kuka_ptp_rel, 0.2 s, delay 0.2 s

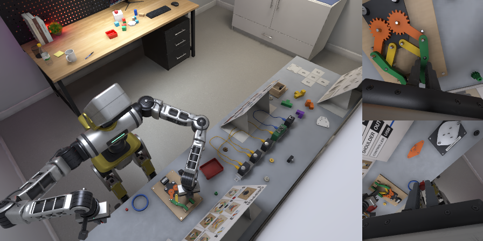R joints 127 60 -102 111 -65 102 84, 371 -259 348, 0 0 -100, -52 -85 0, 12. L joints 77 33 -98 92 78 -76 -149, 450 136 42, -1 1 -100, 51 86 0, 12. Torso joints 436. Base. Camera 815 -183 1303, -48 40 -78, 68 73 -5

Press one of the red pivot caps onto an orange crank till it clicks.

R: GRIP(0.0)
L: PTP_REL {A1 -0.01, A2 0.00, A3 0.05, A4 0.02, A5 -0.04, A6 -0.03, A7 0.55}
L: GRIP(26.7)
